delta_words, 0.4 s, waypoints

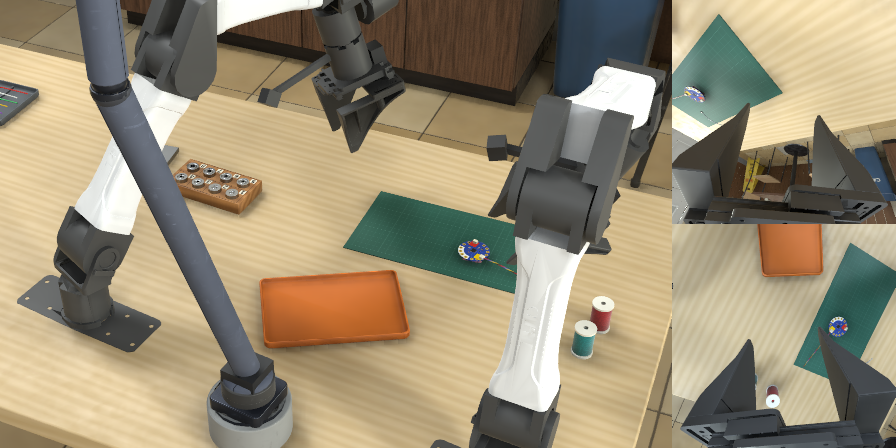R 212 855 1095, -46 88 10, -20 -21 96, 75. L 12 895 1383, 29 96 -2, -34 12 93, 75. Camera 1007, 0 61 79, 100 0 0

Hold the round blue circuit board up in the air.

R right 28 up 6 away 20 tipnear 3 cw 20 tipleft 15 L right 77 down 9 near 44 tipaway 2 cw 21 tipright 8
